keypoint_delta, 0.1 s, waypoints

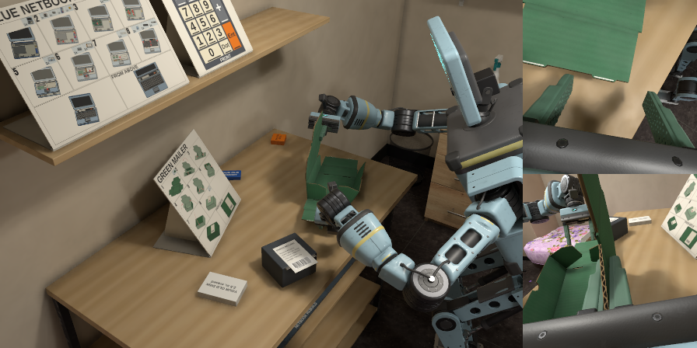R 183 913 1608, -27 7 -96, -96 -7 27, 2. L 201 1014 1226, 13 82 55, 97 1 -25, 80. Base. Camera 1075, -1 55 83, 100 2 0

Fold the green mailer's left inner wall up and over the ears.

R500501499495499501504499499 L496516486500500500500500500 B500500500
